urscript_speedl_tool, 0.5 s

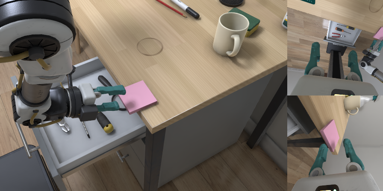R -57 553 422, 86 34 37, 31 -94 13, 40. L -213 323 707, 0 100 0, 51 0 -86, 72. Camera 1336, 1 79 62, 100 -1 0

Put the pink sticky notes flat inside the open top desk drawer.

speedl(in_tool([0.004, -0.025, 0.061, -0.23, 0.12, -0.05]), a=5) # right
rq_move(113) # right
speedl(in_tool([0.000, 0.000, 0.000, 0.00, 0.00, 0.00]), a=5) # left
rq_move(0) # left
